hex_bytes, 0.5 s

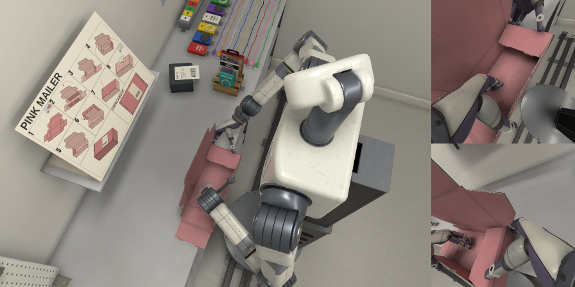R 37 1299 574, -11 49 -86, -92 28 27, 96, tips 21 -13 123, 21 106 124, 4 107 125, -13 107 122, -28 105 102. L 24 1323 364, 39 91 -12, 56 -34 -76, 92, tips 15 5 124, 21 -102 125, 4 -102 125, -12 -102 122, -27 -101 104. Base. Camera 2122, 1 91 42, 100 -1 0

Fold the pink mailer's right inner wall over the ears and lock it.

8008008007F380680A1967BF82280280C7F97FA8008008008008008008008008008008008008008008000AB8008008008008008008097F47FA800800800800800800800800800
